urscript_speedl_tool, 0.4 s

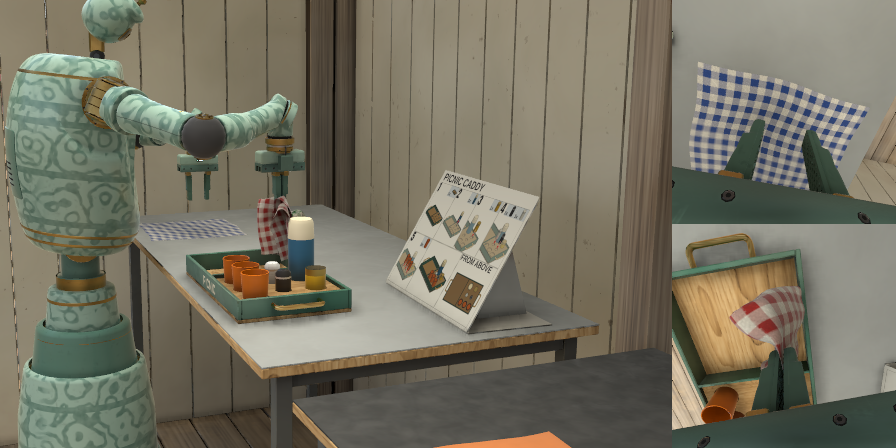R -132 368 2217, 0 100 0, 90 0 44, 3. L -400 435 2704, -1 100 -1, -92 -1 -38, 39. Base. Camera 556, 0 19 98, 100 0 0

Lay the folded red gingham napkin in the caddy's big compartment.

speedl(in_tool([-0.011, 0.000, 0.056, -0.02, 0.00, 0.11]), a=5) # right
rq_move(254) # right
speedl(in_tool([0.000, 0.000, 0.000, 0.00, 0.00, 0.00]), a=5) # left
rq_move(164) # left
set_base([0.000, 0.000, 0.000])
